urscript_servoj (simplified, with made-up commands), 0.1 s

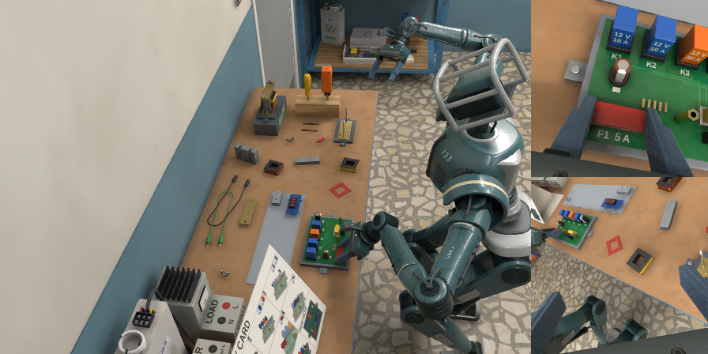R joints 56 116 -37 108 -26 74 -31, 332 -383 301, 42 67 -62, 62 -71 -34, 110. L joints 74 72 -90 140 -145 71 77, 423 245 32, 65 0 -76, -1 -100 0, 45. Torso joints 249. Base. Camera 300 1310 1357, 22 -71 -67, -97 -20 -11
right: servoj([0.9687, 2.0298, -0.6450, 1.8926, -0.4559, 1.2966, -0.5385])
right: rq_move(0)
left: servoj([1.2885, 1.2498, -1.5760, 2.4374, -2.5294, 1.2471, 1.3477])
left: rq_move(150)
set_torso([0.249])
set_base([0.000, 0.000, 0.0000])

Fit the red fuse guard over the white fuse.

right: servoj([0.9714, 2.0320, -0.6485, 1.8944, -0.4549, 1.2958, -0.5405])
left: servoj([1.2928, 1.2528, -1.5715, 2.4413, -2.5196, 1.2504, 1.3435])
left: rq_move(172)
set_base([0.000, 0.000, 0.0003])
